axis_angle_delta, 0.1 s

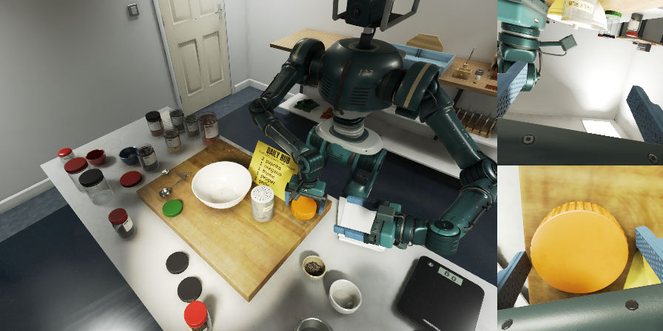R 449 82 65, 0 0 -100, 33 -95 0, 108. L 524 246 231, 18 -95 -24, 98 18 1, 104. Base. Camera 1010 373 809, -53 -52 -67, -68 73 -4

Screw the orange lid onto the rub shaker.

right position: -0.2 0.0 0.0; gripper: 6.8
left position: 0.0 0.0 0.0
base: 0.0 0.0 0.0
